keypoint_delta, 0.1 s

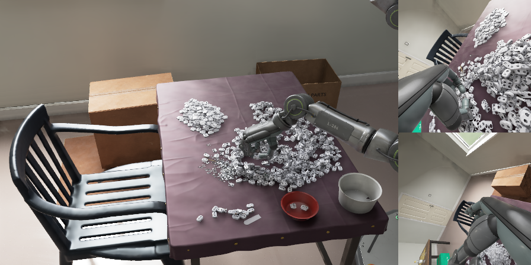R 284 374 1386, -54 12 -83, -75 37 55, 114, tips 18 -13 147, 25 124 148, 5 125 149, -15 125 145, -33 123 122. L 158 881 1014, -6 98 -17, 95 1 -30, 7, tips 21 -37 128, 21 -71 130, 7 -53 76, -12 -51 68, -26 -49 62. Camera 921, -2 60 80, 100 3 0

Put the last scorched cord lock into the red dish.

R501499499499501500499501501 L533490456469496494484494495t501496498i501504498m500500500r500500500l501501501
